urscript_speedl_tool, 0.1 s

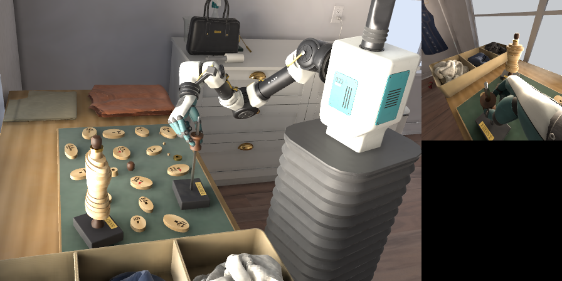R 21 608 1117, 46 78 -42, -68 1 -73, 8, tips 15 30 124, 17 60 126, 6 45 63, -10 43 56, -22 41 51. Base. Camera 822, 5 47 88, 99 -11 0

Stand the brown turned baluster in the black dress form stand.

speedl(in_tool([-0.134, -0.004, 0.176, 0.00, 0.00, 0.00]), a=5)
rq_move(255)
set_thumb([0.000, 0.000, 0.000])
set_index([0.000, 0.000, 0.000])
set_middle([0.000, 0.000, 0.000])
set_ring([0.000, 0.000, 0.000])
set_little([0.000, 0.000, 0.000])
set_base([0.000, 0.000, 0.00])
